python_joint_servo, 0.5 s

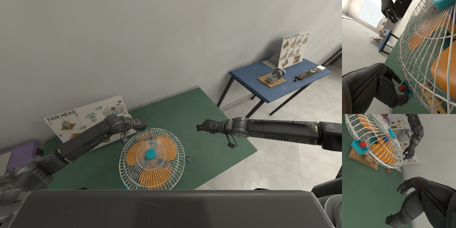R joints 79 66 -121 117 49 -11 -8, 423 -190 212, 32 2 -95, 24 97 10, 61, tips 13 3 105, 20 76 106, 6 76 105, -8 34 55, -18 33 50. L joints 19 51 -46 110 -132 45 154, 459 177 183, 26 11 -96, -44 90 -1, 18, tips 13 -18 104, 13 -60 105, 6 -37 62, -8 -34 55, -18 -33 48. Torso joints 869. Base. Head 0 54. Camera 126 0 789, 58 0 -81, 0 -100 0
right.servo_j([1.382, 1.150, -2.120, 2.034, 0.859, -0.190, -0.138])
right.gripper.move(0.061)
right.move_thumb(0.013, 0.003, 0.105)
right.move_index(0.020, 0.076, 0.106)
right.move_middle(0.006, 0.076, 0.105)
right.move_ring(-0.008, 0.034, 0.055)
right.move_little(-0.018, 0.033, 0.050)
left.servo_j([0.329, 0.888, -0.801, 1.922, -2.300, 0.782, 2.695])
left.gripper.move(0.018)
left.move_thumb(0.013, -0.018, 0.104)
left.move_index(0.013, -0.060, 0.105)
left.move_middle(0.006, -0.037, 0.062)
left.move_ring(-0.008, -0.034, 0.055)
left.move_little(-0.018, -0.033, 0.048)
torso.move(0.869)
base.move(0.000, 0.000, 0.000)
head.move(0.001, 0.949)

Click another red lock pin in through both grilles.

right.move_index(0.020, 0.076, 0.105)
left.servo_j([0.344, 0.912, -0.777, 1.975, -2.280, 0.829, 2.718])
left.move_thumb(0.012, -0.018, 0.105)
left.move_ring(-0.008, -0.035, 0.055)
left.move_little(-0.018, -0.033, 0.049)
head.move(0.004, 0.950)
